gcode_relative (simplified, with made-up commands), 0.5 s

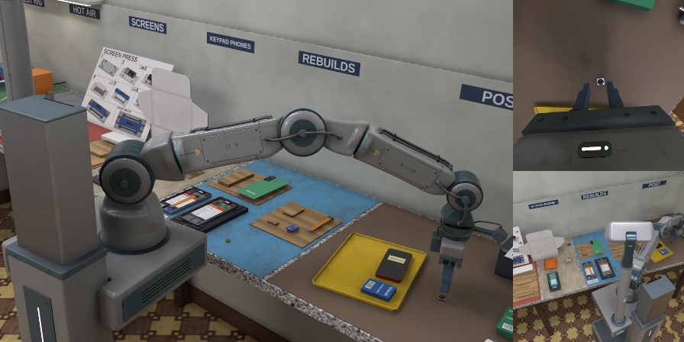R 375 -629 43, -1 0 -100, -98 -20 1, 30. Base. Camera -773 -832 771, 78 48 -40, 54 -84 3

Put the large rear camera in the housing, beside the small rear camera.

G91 G1 X-2.0 Y-0.1 Z-6.2 A0.0 B0.0 C0.5 S30.2
